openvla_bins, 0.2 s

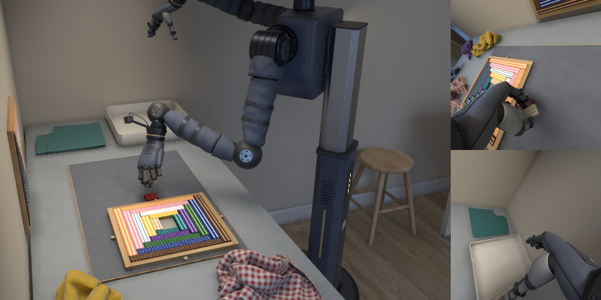R -248 -449 1936, -1 92 40, -88 -20 43, 96, tips 15 -12 123, 21 106 124, 4 106 125, -13 107 122, -28 104 102. L -247 97 1607, 4 80 60, 26 -58 77, 21, tips 15 -28 124, 24 -63 126, 7 -65 126, -10 -40 63, -21 -39 57. Base. Camera 804, 1 -91 -40

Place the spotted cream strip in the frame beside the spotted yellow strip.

128 128 128 128 128 128 255 128 128 128 128 128 128 128 128 128 128 128 128 128 128 128 142 142 97 136 104 116 16 128 128 128 128 128 128 128 128 128 128 128 128 128 128 128 128 128 128
